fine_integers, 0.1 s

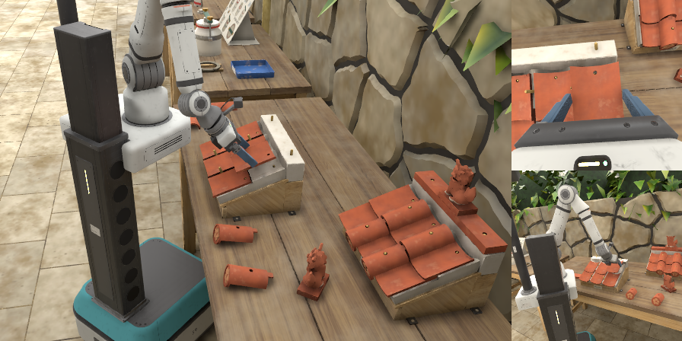R 45 -427 185, 50 -46 -73, -67 -74 1, 95. Base. Camera -952 -1118 880, 71 47 -53, 58 -82 4
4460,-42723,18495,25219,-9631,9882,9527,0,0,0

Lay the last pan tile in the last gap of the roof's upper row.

5023,-43115,17472,25254,-9467,10032,8594,-2,-6,6
